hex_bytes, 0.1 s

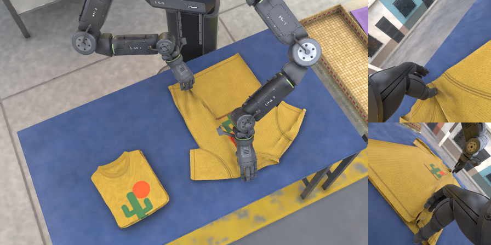R -45 1452 883, 0 100 1, 65 0 -76, 48, tips 10 -12 102, 18 48 105, 3 48 105, -11 48 102, -24 50 92. L 148 1453 533, 0 100 0, -16 0 99, 49, tips 16 -31 104, 18 -92 103, 4 -93 105, -11 -92 102, -24 -89 85. Base. Camera 2268, -4 90 44, 100 4 0

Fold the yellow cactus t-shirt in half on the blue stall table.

8058008337F27F683B67F8008008008008008008008008008008008008008008007F88048377FD8037C164A800800800800800800800800800800800800800800800800800800
